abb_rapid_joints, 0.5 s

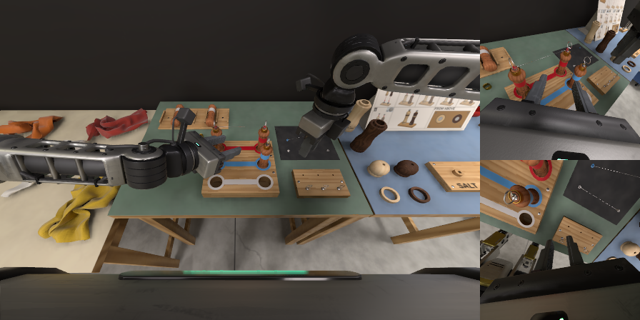R joints 96 50 -98 119 91 -86 30, 377 -178 162, 0 -1 -100, 63 -77 0, 26. L joints 71 52 -102 137 2 -46 75, 391 30 159, 63 -62 -46, -70 -71 0, 50. Torso joints 475. Base. Head 0 55. Camera 112 0 487, 57 0 -82, 0 -100 0
T_ROB_R: MoveAbsJ [95.5,49.8,-97.9,119.2,91.3,-85.6,29.8], vmax, fine, tool0;
T_ROB_R: g_MoveTo 25.6;
T_ROB_L: MoveAbsJ [70.9,51.5,-101.9,137.3,2.1,-45.9,74.8], vmax, fine, tool0;
T_ROB_L: g_MoveTo 49.8;
Set_torso [474.7];
Set_base [0.0,0.0,0.0];
Set_head [0.0,54.9];

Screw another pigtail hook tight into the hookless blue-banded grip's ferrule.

T_ROB_R: MoveAbsJ [91.7,70.0,-104.5,124.5,84.4,-80.1,-25.4], vmax, fine, tool0;
T_ROB_L: MoveAbsJ [63.3,67.0,-102.2,136.1,-8.6,-30.4,75.7], vmax, fine, tool0;
Set_torso [473.5];
Set_base [0.1,0.0,0.0];
